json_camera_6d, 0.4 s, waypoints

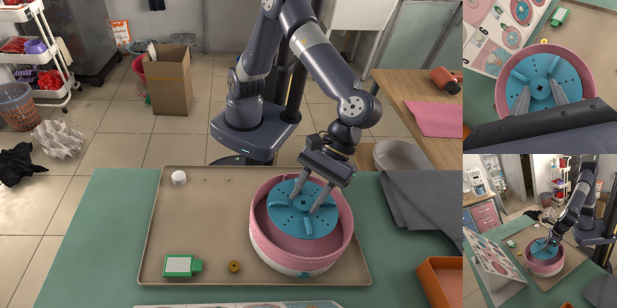R 163 104 624, -41 86 31, -71 -51 48, 41. Base. Camera 652, 2 -70 -71
{"arm": {"position": [0.163, 0.104, 0.624], "rotation": [-0.572, 0.025, -0.820, -0.712, -0.510, 0.482], "gripper": 0.041}, "base": [0.000, 0.000, 0.000]}

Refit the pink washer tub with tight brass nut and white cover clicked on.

{"arm": {"position": [0.165, 0.107, 0.625], "rotation": [-0.571, 0.026, -0.820, -0.714, -0.508, 0.481], "gripper": 0.032}, "base": [0.000, 0.000, 0.000]}
